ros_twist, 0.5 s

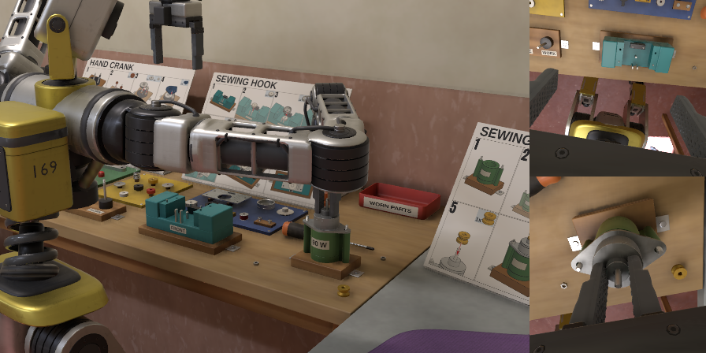R 381 -317 121, 0 0 -100, 13 -99 0, 21. L 347 52 367, 0 0 -100, 0 -100 0, 110. Base. Camera -675 -1096 608, 71 63 -31, 66 -75 0

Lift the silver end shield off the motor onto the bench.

right_twist: {linear: {x: -0.003, y: 0.041, z: 0.126}, angular: {x: 0.00, y: 0.00, z: 0.00}}
right_gripper: {position: 0.000}
left_twist: {linear: {x: 0.000, y: 0.000, z: 0.000}, angular: {x: 0.00, y: 0.00, z: 0.00}}
left_gripper: {position: 0.110}
cmd_vel: {linear: {x: 0.000, y: 0.000}, angular: {z: 0.000}}
